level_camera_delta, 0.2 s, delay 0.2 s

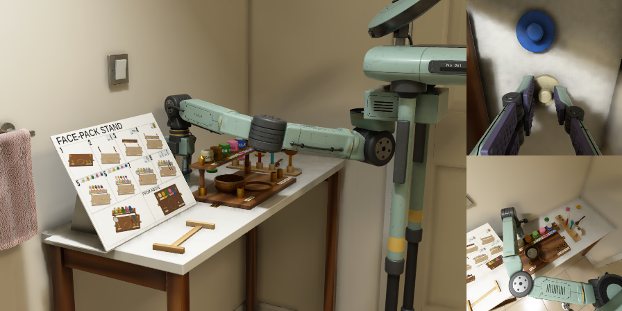R -171 497 1838, 0 100 0, -88 0 47, 24. Base. Camera 1324, 0 22 98, 100 0 0

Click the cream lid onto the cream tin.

R499501501500500500484 B500500500
